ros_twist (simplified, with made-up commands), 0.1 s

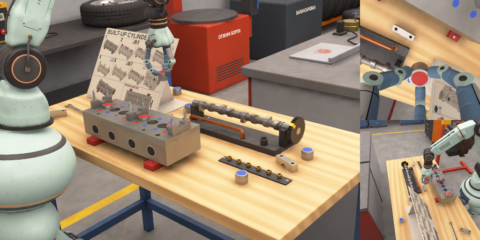R 412 -106 199, 2 0 -100, 8 100 0, 28, tips 0 -23 146, 19 11 146, -18 11 145. Base. Camera -647 -1248 655, 65 66 -38, 69 -72 -6

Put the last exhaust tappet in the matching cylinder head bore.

twist: {linear: {x: -0.244, y: -0.019, z: 0.047}, angular: {x: -0.02, y: -0.01, z: 0.11}}
gripper: {position: 0.013}
thumb: {thumb_x: 0.000, thumb_y: 0.000, thumb_z: 0.000}
index: {index_x: 0.000, index_y: 0.000, index_z: 0.000}
middle: {middle_x: 0.000, middle_y: 0.000, middle_z: 0.000}
cmd_vel: {linear: {x: 0.000, y: 0.000}, angular: {z: 0.00}}
